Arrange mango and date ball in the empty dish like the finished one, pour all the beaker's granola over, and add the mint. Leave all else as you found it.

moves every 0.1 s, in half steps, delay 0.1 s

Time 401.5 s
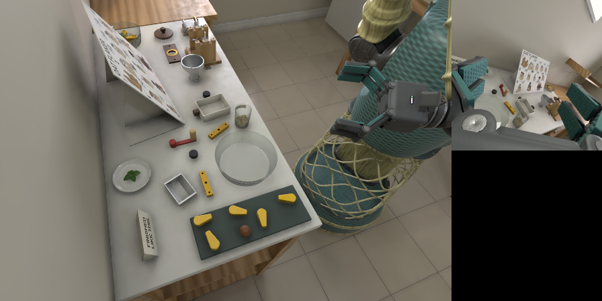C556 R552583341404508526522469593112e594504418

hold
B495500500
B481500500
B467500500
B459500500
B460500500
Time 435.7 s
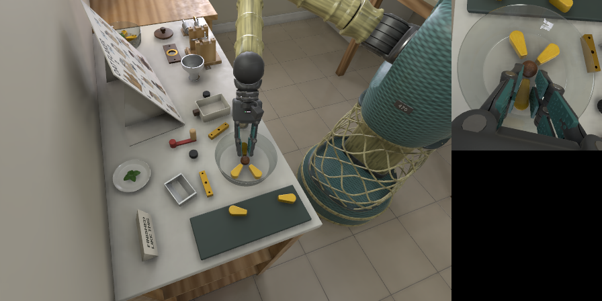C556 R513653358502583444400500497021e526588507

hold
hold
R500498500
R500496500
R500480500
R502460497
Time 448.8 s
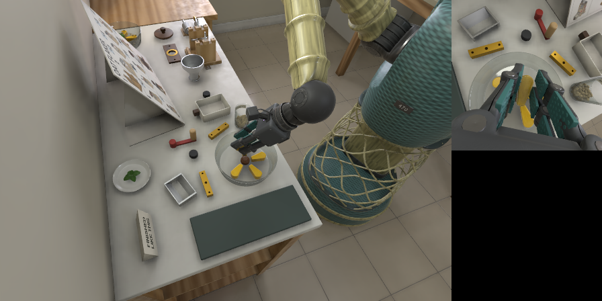C556 R510637351447583515528501596021e541546453

R473542509502500501500
R470550509
R474550507
R485546505
R493536503
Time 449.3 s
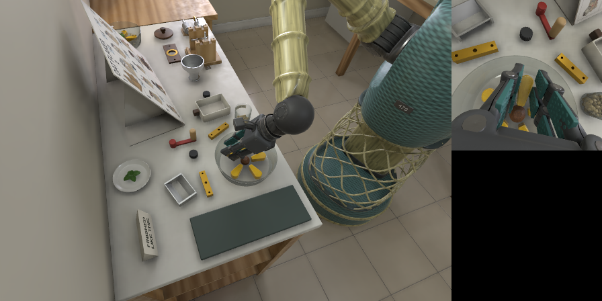C556 R503650353446583516528500596021e537552452

R497524501
R500512500
hold
hold
R503500499500500500510
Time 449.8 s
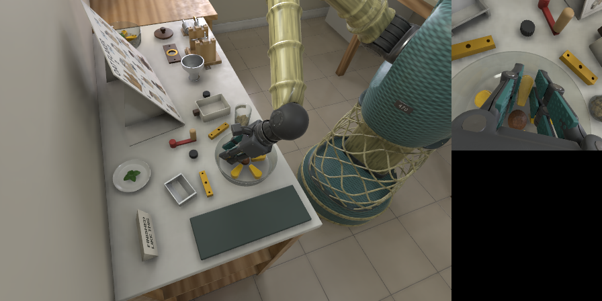C556 R502653353446583516528500596021e537554451

R503500499500500500509
hold
R500498500
R500488500
R500472500
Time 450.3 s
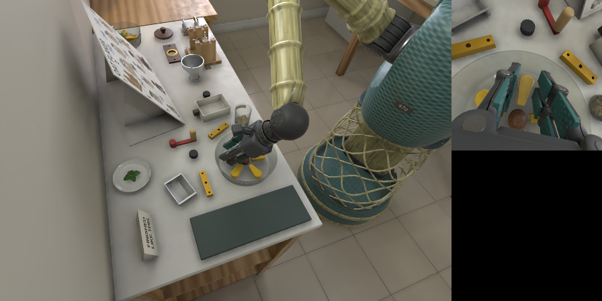C556 R503652353446583516528500596030e537553451

R502448504500498500500
R510426511502496501500
R524424533503490507500
R546442564503480514500e522464584
R560462587504470519500e521470607
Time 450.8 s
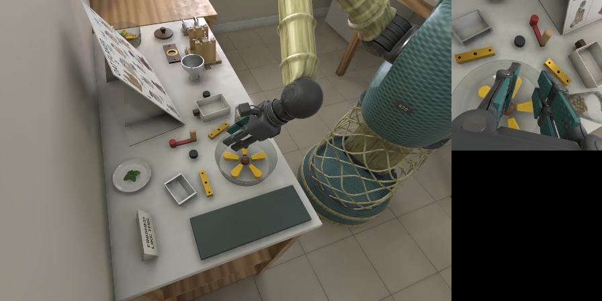C556 R508636360441580512520500598030e542545464

R564472595504466524500e522474615
R567478592502466523500
R566480589501470520500
R558484579502478516500
R545488563502488508500
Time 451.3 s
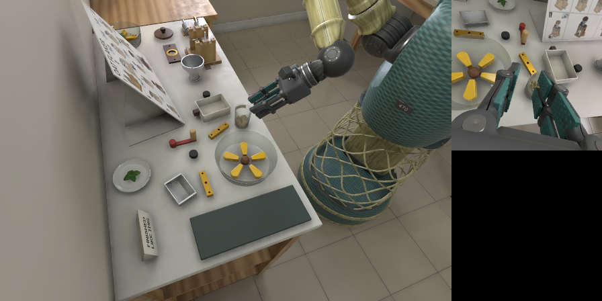C556 R525629384425566492490501600030e548541495

R532492543502494504500
R520494525
R510498511
hold
R500500500
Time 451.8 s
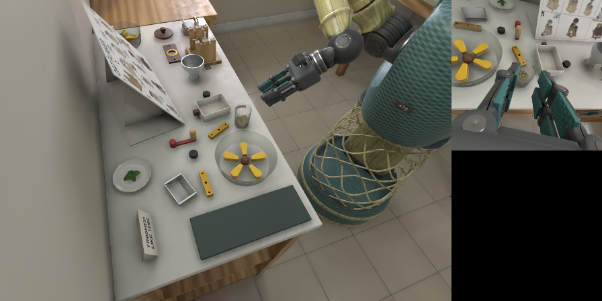C556 R530628391424564491488500599030e550541502

hold
hold
R501500498500500500540
R501500498500500500540
R500500500500500500540
R500498500500500500521
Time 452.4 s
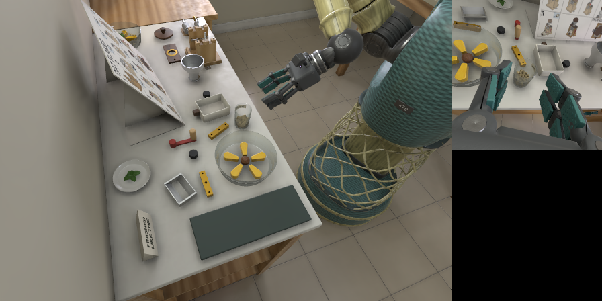C556 R530628391424565491488500599075e550541502

hold
hold
R497510498
R489528498
R481544497
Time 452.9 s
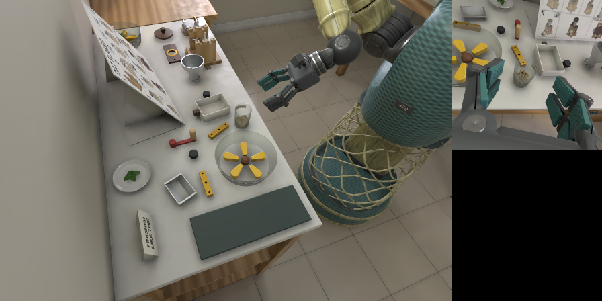C556 R529631391424565491488500599077e548542501

R473554497
R466556494497500501500
R456556495
R453552495
R457542496
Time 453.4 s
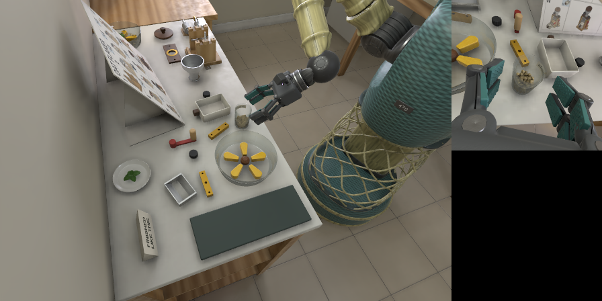C556 R518646390424564491488501599077e541550497

R467532495
R474524495
R482516498
R493506500
hold
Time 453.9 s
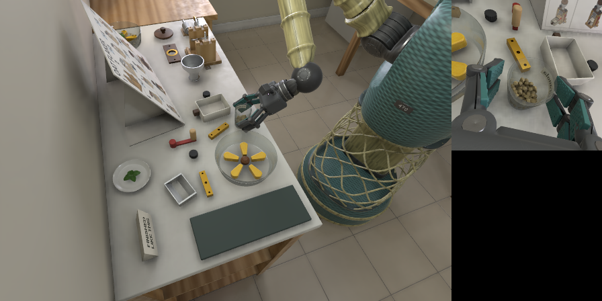C556 R512652389424564491488501599077e538554496

hold
hold
R500500500500500500471
hold
hold
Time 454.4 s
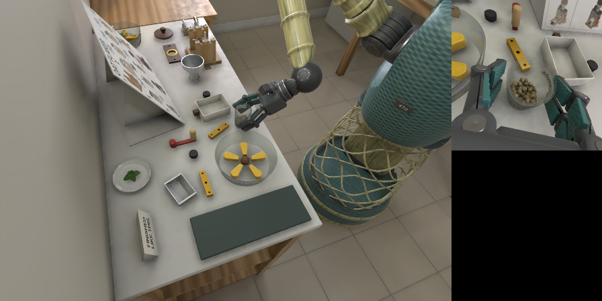C556 R512652389424564490488501599052e538554496

hold
R501496498
R501480498500500500494
R501460498
R501434491500498500500
R501420477502492501500
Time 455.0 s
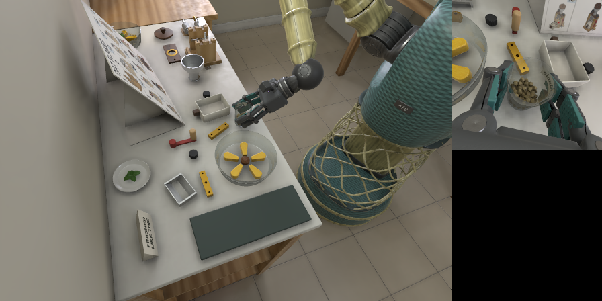C556 R512646389424565490488501599052e541551499

R501432448502474501500
R498456422500456500500
R496480411500448500500
R499494411500444500500
R499500413500450500500
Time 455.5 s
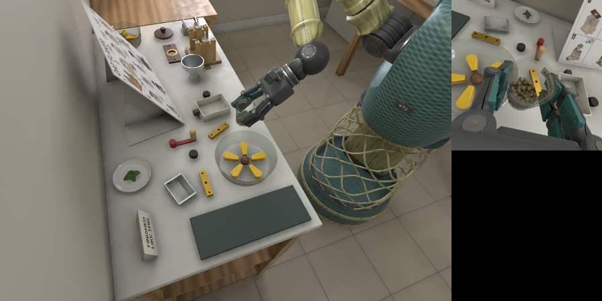C556 R512633371431565467456499590052e542550499

R499500425497460501500
R500500445497472501500
R502500468498484499500
R503500485
hold
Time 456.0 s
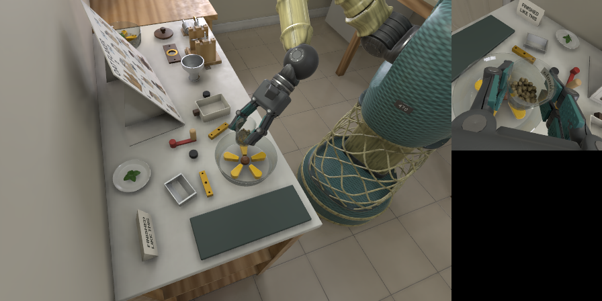C556 R511633356443564449434500575052e540551496

hold
hold
hold
R494500498508492510500
R488500497516480520500
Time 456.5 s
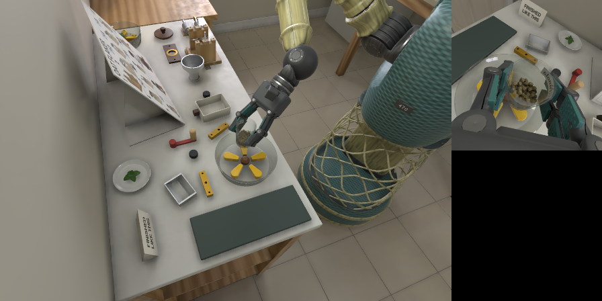C556 R511633356443564449433499574052e540551495

R483500493522470531500
R480498494529462540500
R481500497534460546500
R483502496536458547500
R484502495538460549500
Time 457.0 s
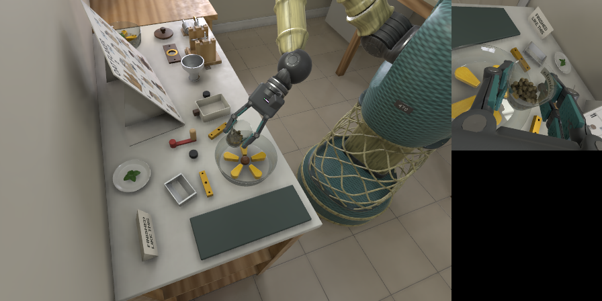C556 R506633354438557445421457544052e544545491

R483502496538462551500
R483502496538464551500
R484504495539464550500
R483504493539466550500
R482504495539470550500
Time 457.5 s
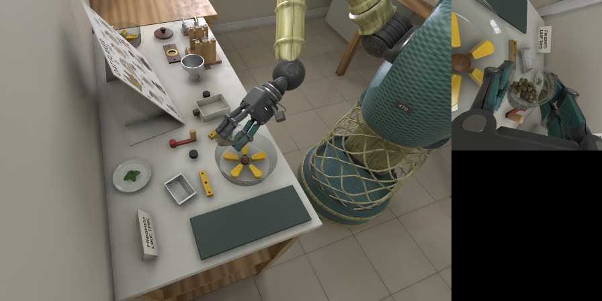C556 R501635353434546441446416495052e549537482

R482506495535474545500
R484506495530478539500
R492502495527482535500
R502496494525484531500
R507494493524486525500
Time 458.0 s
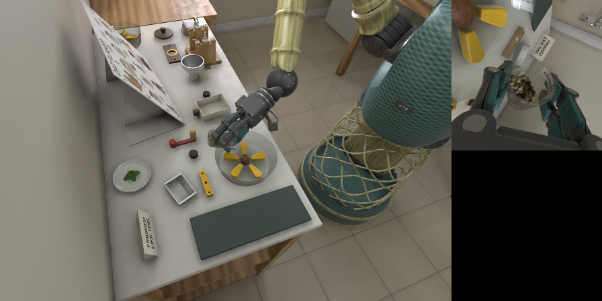C556 R497636351431538439486410460052e553531472

R507496493523488520500
R504500493521490516500
R505500496517492514500
R505500496512494510500
R502502497511496509500
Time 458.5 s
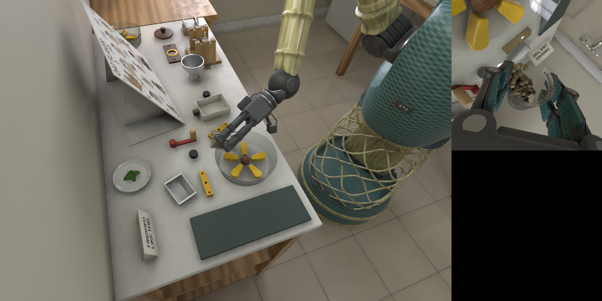C556 R499636349431538438506418443052e560525463

R502504497509496508500
R502502497509494508500
R504502498509494508500
R504502498511494509500
R503502495511496509500
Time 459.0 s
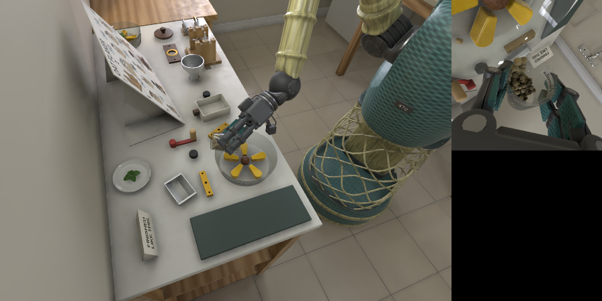C556 R499637349431538438516424436052e563523458

R503500495511496509500
R504500498511494509500
R504498498511494509500
R502496497511494509500
R503496495511494509500
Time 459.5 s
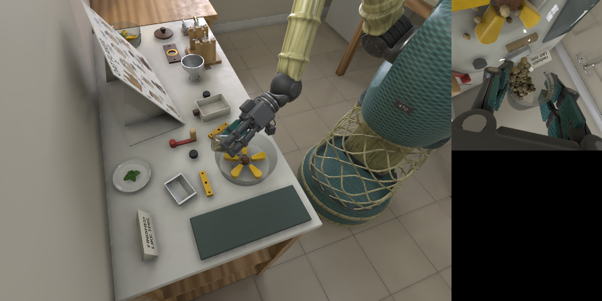C556 R500637348431537438526433430052e567520452

R505494496511494509500
R505492496512494510500
R505492496512494510500
R504492493512494510500
R503492495514494512500
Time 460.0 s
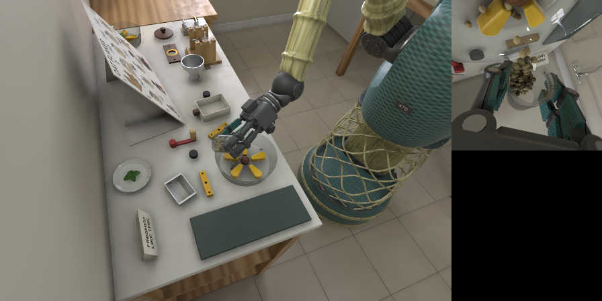C556 R501635347431538438536444425052e573517447

R505490496513494513500
R505490496510494511500
R504494498505496511500
R503494499501498510500
R504494501497498508500
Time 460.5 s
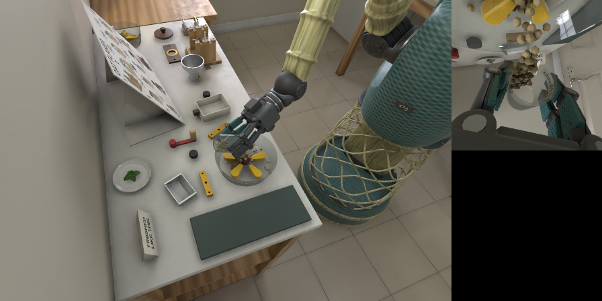C556 R502633346430535438545455423052e577515442

R504492501494500506500
R503494502493500507500
R503496499492500509500
R504496501492500509500
R503496502492500509500
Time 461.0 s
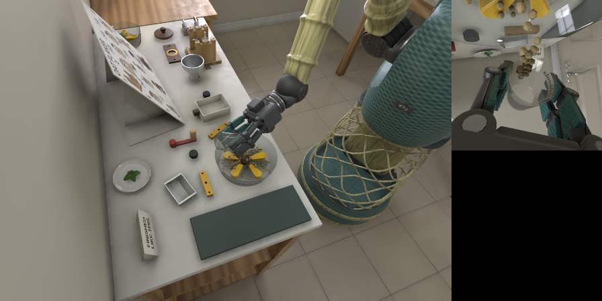C556 R503632346428527436549454426052e574517443

R503496502492498509500
R502498501496498507500
hold
hold
hold
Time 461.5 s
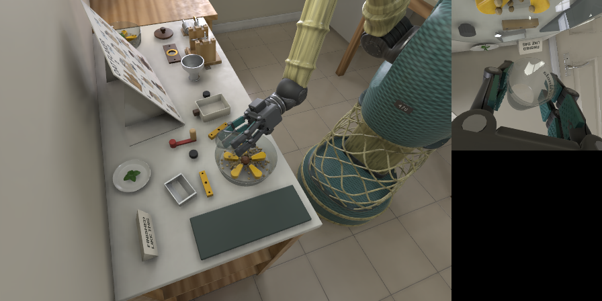C556 R503632346427520435552453428052e572519443

hold
hold
hold
hold
hold
